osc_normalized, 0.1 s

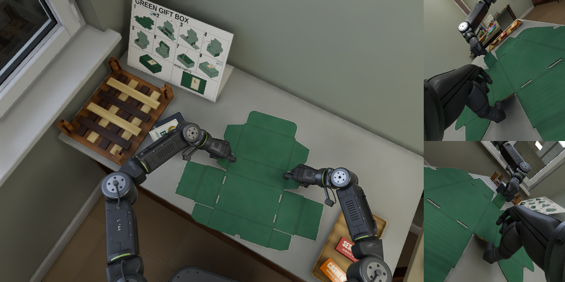R 582 -151 59, 1 22 -98, 4 97 22, 27, tips 13 12 90, 13 67 92, 5 37 63, -8 34 56, -18 33 50. L 584 111 60, 1 -22 -97, -2 97 -22, 27, tips 13 -12 90, 13 -68 91, 5 -37 62, -8 -34 56, -18 -33 50. Base. Camera 154 18 1316, 36 12 -93, 31 -95 0

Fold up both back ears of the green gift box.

[0.000, 0.000, 0.000, 0.000, 0.000, 0.000, 0.35, 0.000, 0.000, 0.000, 0.000, 0.000, 0.000, 0.000, 0.000, 0.000, 0.000, 0.000, 0.000, 0.000, 0.000, 0.000, 0.000, 0.000, 0.000, 0.000, 0.000, 0.000, 0.34, 0.000, 0.000, 0.000, 0.000, 0.000, 0.000, 0.000, 0.000, 0.000, 0.000, 0.000, 0.000, 0.000, 0.000, 0.000, 0.000, 0.000, 0.000]
